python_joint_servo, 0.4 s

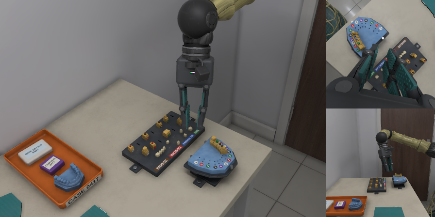R joints 131 60 55 114 -58 -66 -37, 664 -243 112, 6 37 -93, 99 -15 0, 21. Torso joints 443. Base. Camera 687 355 635, 6 -77 -63, -100 -3 -6
arm.servo_j([2.293, 1.040, 0.959, 1.993, -1.018, -1.155, -0.650])
arm.gripper.move(0.021)
torso.move(0.443)
base.move(0.000, 0.000, 0.000)

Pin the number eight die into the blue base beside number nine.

arm.servo_j([2.303, 1.060, 0.916, 1.896, -1.087, -1.126, -0.468])
